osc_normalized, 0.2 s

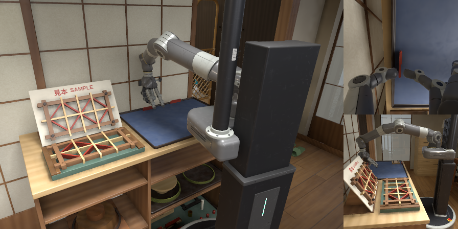R 762 141 854, -4 -1 -100, -98 -21 4, 12, tips 0 -19 158, 30 125 157, 0 16 160, -30 124 157. Base. Camera -650 575 1432, 84 -36 -41, -38 -93 3

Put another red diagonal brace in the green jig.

[0.001, 0.001, -0.058, 0.000, 0.000, 0.000, 0.84, 0.000, 0.000, 0.000, 0.000, 0.000, 0.000, 0.000, 0.000, 0.000, 0.000, 0.000, 0.000, 0.000, 0.000, 0.000]
